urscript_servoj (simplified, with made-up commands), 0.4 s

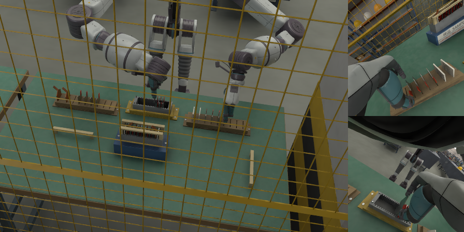R joints 99 21 -89 86 116 -103 -111, 598 7 143, -2 -2 -100, -100 1 2, 29, tips 22 24 153, 22 91 154, 9 56 80. L joints 39 62 -27 120 41 -71 42, 632 345 90, 0 -1 -100, -100 1 0, 43, tips 22 -14 154, 21 -101 155, 9 -54 93. Torso joints 510. Base. Camera 2002 209 1420, -70 -5 -71, -14 99 6
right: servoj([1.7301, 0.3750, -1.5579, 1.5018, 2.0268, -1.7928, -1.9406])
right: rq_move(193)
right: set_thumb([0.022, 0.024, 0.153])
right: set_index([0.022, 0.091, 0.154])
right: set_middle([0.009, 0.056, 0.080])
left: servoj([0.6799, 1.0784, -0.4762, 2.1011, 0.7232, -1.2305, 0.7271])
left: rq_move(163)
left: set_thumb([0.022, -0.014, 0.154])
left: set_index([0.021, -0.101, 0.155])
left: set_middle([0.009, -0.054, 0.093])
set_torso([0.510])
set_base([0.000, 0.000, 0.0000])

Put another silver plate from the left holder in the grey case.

right: servoj([1.7198, 0.3741, -1.5746, 1.4982, 2.0136, -1.7721, -1.9515])
right: rq_move(226)
right: set_thumb([0.022, 0.030, 0.152])
right: set_index([0.023, 0.085, 0.154])
left: servoj([0.6589, 1.0682, -0.4853, 2.0878, 0.6934, -1.2031, 0.7304])
left: rq_move(162)
left: set_index([0.022, -0.101, 0.155])
left: set_middle([0.009, -0.054, 0.092])
set_torso([0.509])
